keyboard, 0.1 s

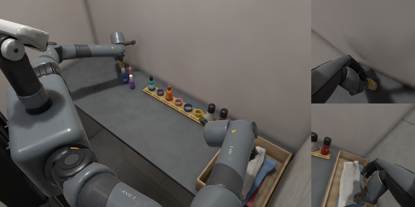R 246 726 435, 0 100 -2, 93 1 36, 58, tips 17 9 124, 27 84 125, 6 84 125, -16 84 121. L -255 853 1221, -1 100 -1, 35 -1 -94, 8, tips 17 -34 123, 24 -57 124, 6 -59 125, -13 -53 121. Base. Camera 933, -3 72 69, 100 4 0

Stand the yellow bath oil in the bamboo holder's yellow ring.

L> x8
